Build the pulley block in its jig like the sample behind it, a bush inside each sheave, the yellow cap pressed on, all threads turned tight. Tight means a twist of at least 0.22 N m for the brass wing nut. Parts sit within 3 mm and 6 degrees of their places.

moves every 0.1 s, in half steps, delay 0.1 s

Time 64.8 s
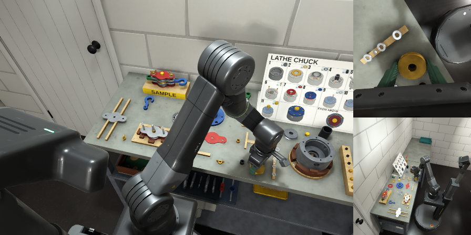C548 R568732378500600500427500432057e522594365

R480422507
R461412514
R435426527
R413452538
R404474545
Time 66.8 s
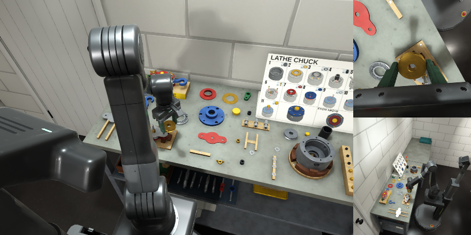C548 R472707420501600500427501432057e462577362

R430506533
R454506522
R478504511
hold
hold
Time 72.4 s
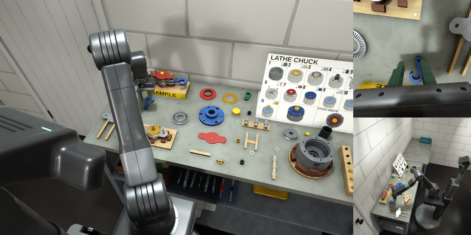C548 R449718470500600500402500518032e450600399

R490534537500524500500
R496520518503514500500
R501506504
hold
hold
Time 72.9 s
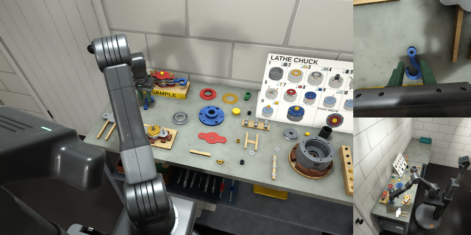C548 R448723476500600500405500530032e448606404

R500498497
hold
hold
R500496497
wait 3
R500514497500498500500
R500532497
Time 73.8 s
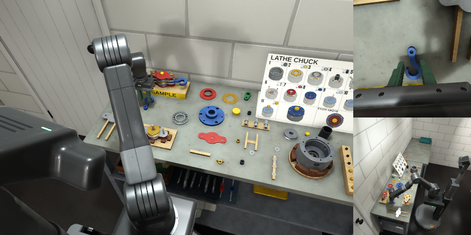C548 R448723476500600500405500530032e448606405

R502540499500498500500
R502538499
R500528497
R500518497
R500508497
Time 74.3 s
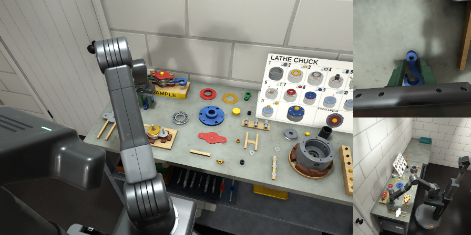C548 R447733476500600500404500529032e447611408

hold
hold
R502498499500500500475
hold
hold
hold
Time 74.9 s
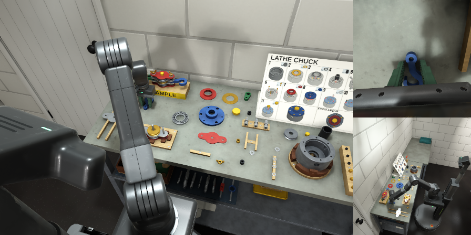C548 R448734476500600500404500529032e447611409

hold
hold
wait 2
R500476497
R502452493
R508426484501510502500
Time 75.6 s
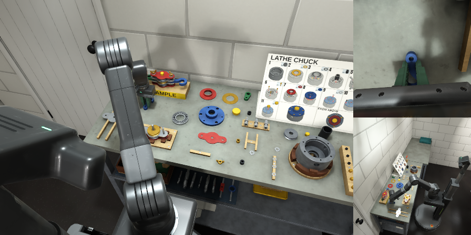C548 R447731476500600500404500529014e448608406

R517416470500524500500
R529424446500542500500
R538444424500560500500
R545462414500570500500
R547474410500574500500
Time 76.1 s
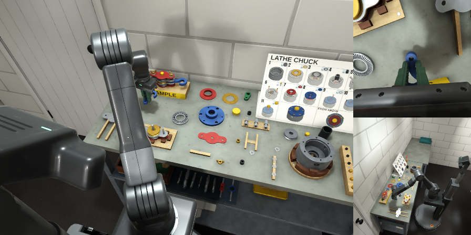C548 R454713462500600500422500562014e454592390

R547480407500574500500
R546482405500574500500
R546484405500576500500
R547486407499576498500
R545490411499572498500
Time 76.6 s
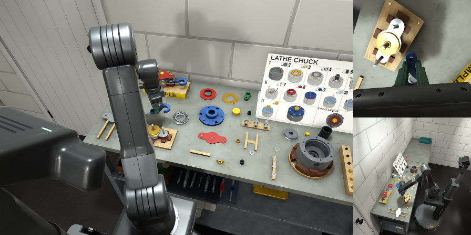C548 R468709437499600500482499598014e461581373

R543498418500566500500
R532502436500550500500
R520504457499532498500
R510502480499516498500
hold
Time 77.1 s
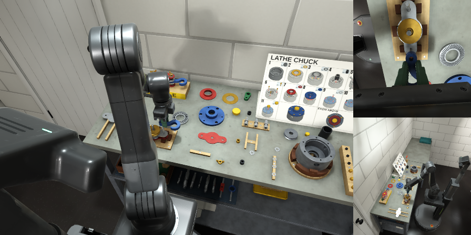C548 R476709420500600500529500596014e464577364

hold
R499498498
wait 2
R502500499500500497500
R502502499498498494500
R500504500497496492500
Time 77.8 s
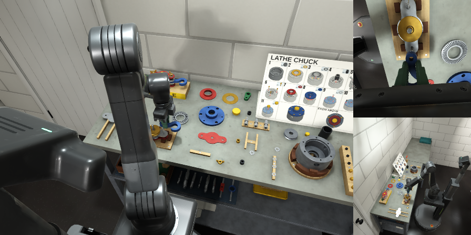C548 R477709420502600499529500596014e464578365

R500506500498498494500
R500512497
R500516497
R499516498
R499514498
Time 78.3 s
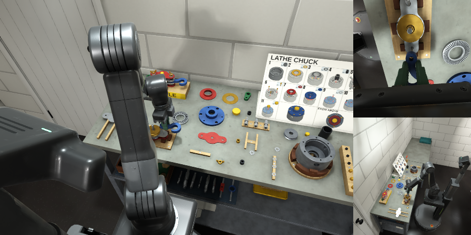C548 R476713420504600499528500596014e463579369

R499514498
R499516498
R500528500502500503500
R502538499503500508500
R503536498502500506500
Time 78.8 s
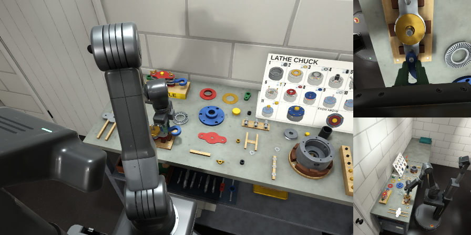C548 R476719420503600500528500596014e463582375

R500526497
R500512497501500502500
hold
R500500497500500500500
hold
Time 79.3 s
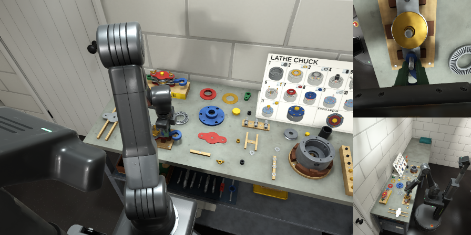C548 R476724420500600501528500596014e463584378

R500500497500500500516
hold
hold
hold
hold
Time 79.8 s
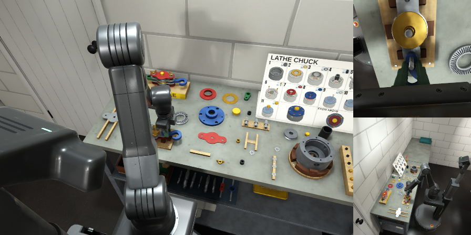C548 R477724420500600500528500596030e463584378

hold
R500496500
R500482500
R502464499
R500444497
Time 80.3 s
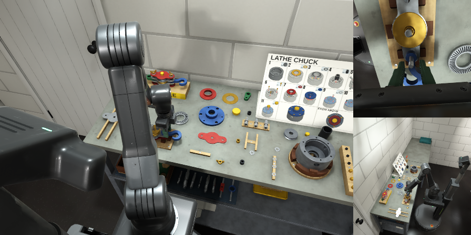C548 R477719420500600500528500596030e464582375

R506432501500498500503
R530440517500488500500
R558458537500476500505
R577482549500468500500
R586500555499464498509
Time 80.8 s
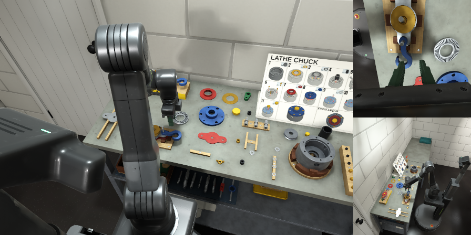C548 R490708429499600500509500600039e469579369

R590506557499464498500
R590506557500464500503
R589508555502464499500
R588508554502462499503
R586506555500462500500
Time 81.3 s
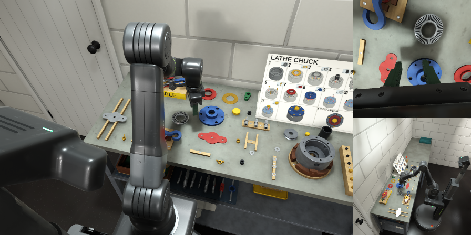C548 R514710445499600500474500597045e481588383

R589506555500464500503
R589506555502464499500
R588506554502462499503
R586506555502462499500
R586506555502464499503
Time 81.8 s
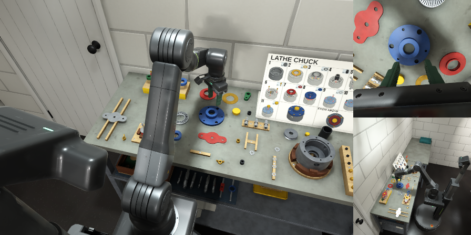C548 R536712460499600500445500584051e494600396

R588506554502464499500
R589506555500464500503
R588508557500464500500
R585514553502464499500
R577528549502466499500
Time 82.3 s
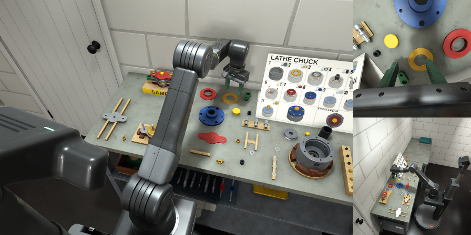C548 R561715475499600500420499560057e508620408

R568540544500472497500
R547540532500480497500
R528528517502488499500
R512512506
hold
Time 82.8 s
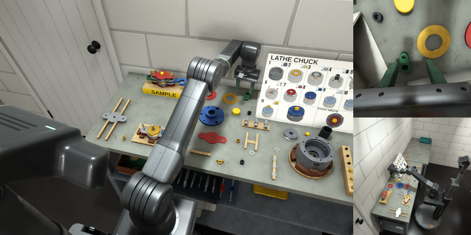C548 R573723483499600500411500546057e516638414

hold
hold
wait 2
R496498501
hold
hold
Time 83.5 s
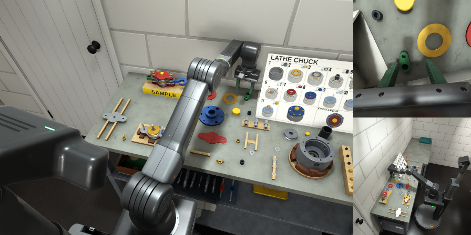C548 R572723483500600500411500546057e516638415

hold
R507512492500500500495
R513528488500500500493
R514538489
R508538494
R502530496
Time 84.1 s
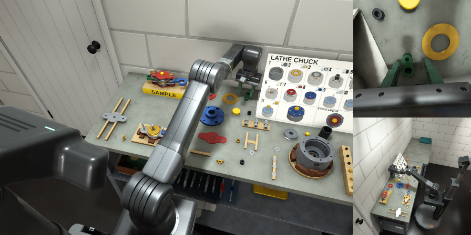C548 R575730482499600500411500546050e518642415

R499520496
R498508497
hold
hold
R499496498502502499465
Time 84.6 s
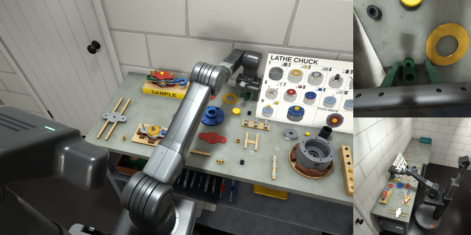C548 R575734481500600500411500546050e518644415

hold
R499498498500500500500
hold
hold
hold
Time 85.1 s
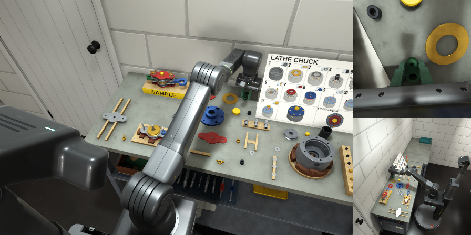C548 R575734481500600500412500547025e518643415

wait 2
R492478503
R482456506
R471428504500496500500
R459416496500490500500
R438426481500480500500
R420448467500470500500
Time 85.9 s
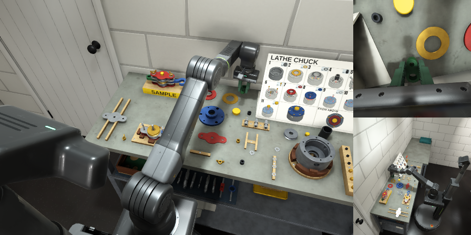C548 R566717481500600500408500539025e511628412

R410468463500464500500
R408482461500464500500
R407490460500464500500
R407492460500464500500
R407492460498464501500
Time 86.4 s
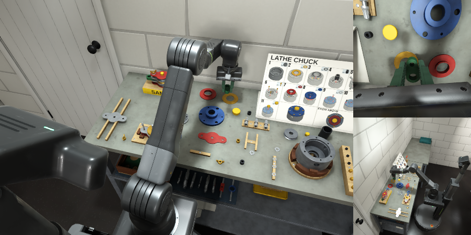C548 R541713470500600501400500506025e497608403

R408492461498462501500
R410490460500464500500
R409490459500464500500
R409492459500464500500
R408492461500464500500
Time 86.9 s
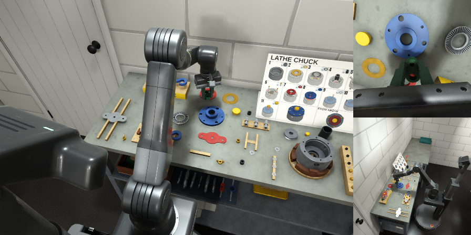C548 R519711460500600500403500474025e483595394

R408492461498464501500
R410492460498464501500
R410492460500464500500
R410492460500464500500
R410492460500464500500
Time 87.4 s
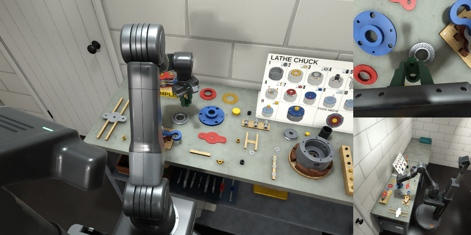C548 R494709450501600500418500443025e471587384

R410492460500464503500
R410492460500462503500
R410492460500462500500
R410492460500464500500
R410494460501464502500
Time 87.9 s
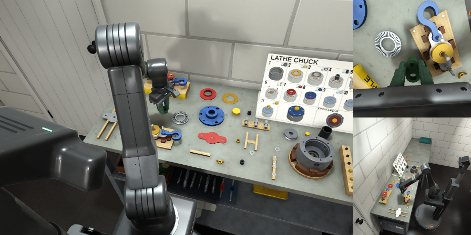C548 R467708438501600500446500416025e460582374

R413500461500466503500
R421504465498468501500
R440506473500476500500
R461506482500484500500
R483502490
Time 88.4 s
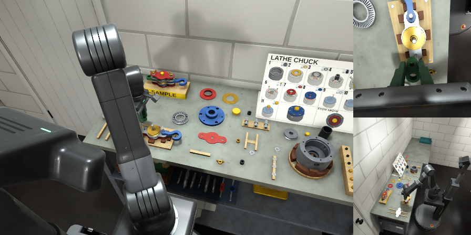C548 R448709430501600500469500405025e452580369

R496500495
hold
R502498499501500502500
hold
hold
